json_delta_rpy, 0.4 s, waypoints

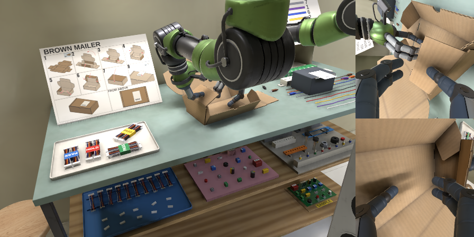R 498 35 43, -2 69 -73, -3 73 69, 59, tips 0 -38 145, 12 38 146, -12 38 146. L 477 128 121, 35 -74 -58, -24 53 -82, 40, tips 0 30 146, 12 -28 147, -12 -28 147. Base. Camera -289 479 443, 84 -27 -47, -34 -94 -8

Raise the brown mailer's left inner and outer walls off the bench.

{"right": {"position": {"x": -2.6, "y": -1.0, "z": -10.7}, "rotation": {"roll": 0.5, "pitch": 0.2, "yaw": 0.1}, "grip": 0.71, "thumb": {"thumb_x": 0.0, "thumb_y": -30.2, "thumb_z": -3.1}, "index": {"index_x": 0.0, "index_y": 0.3, "index_z": 0.0}, "middle": {"middle_x": 0.0, "middle_y": 0.7, "middle_z": 0.0}}, "left": {"position": {"x": 2.0, "y": -10.4, "z": -1.0}, "rotation": {"roll": -0.4, "pitch": 0.0, "yaw": -1.6}, "grip": 0.33, "thumb": {"thumb_x": 0.0, "thumb_y": 0.8, "thumb_z": 0.2}, "index": {"index_x": 0.0, "index_y": 0.1, "index_z": -0.2}, "middle": {"middle_x": 0.0, "middle_y": 0.1, "middle_z": -0.2}}, "base": {"forward": 0.0, "left": -0.2, "turn_left": 0.0}}
